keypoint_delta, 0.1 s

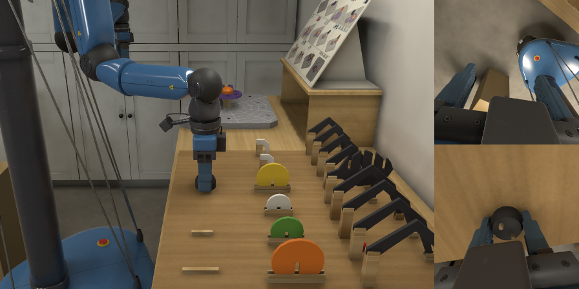R -25 445 859, 0 100 0, -1 0 -100, 47. L -381 344 1712, 0 100 1, 39 1 -92, 94. Base. Camera 470, 0 38 92, 100 -1 0

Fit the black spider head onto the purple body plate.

R500497500500501490500500510 L500500500 B500500500
